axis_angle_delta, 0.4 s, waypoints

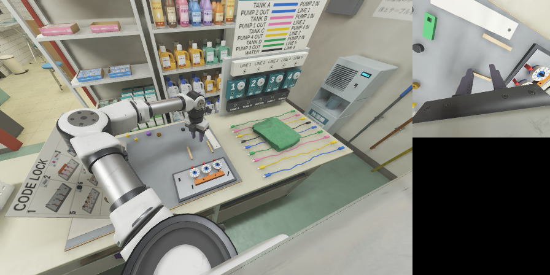R 724 -163 97, -1 0 -100, -78 -62 1, 37. Base. Camera 244 -28 630, 64 -24 -73, -36 -93 0

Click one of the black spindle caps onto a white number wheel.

position: 15.8 4.2 -1.7; rotation: 0.02 -0.41 0.91 1.9; gripper: 3.6
base: 0.0 0.0 0.0
